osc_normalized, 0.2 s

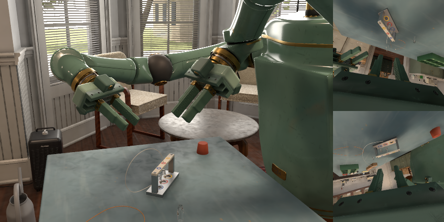R 540 -33 989, -57 63 -53, -74 -67 1, 30. L 437 41 1022, 70 17 -69, -24 97 0, 30. Camera 653 650 1219, -27 -92 -29, -96 28 0

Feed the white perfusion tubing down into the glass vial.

done
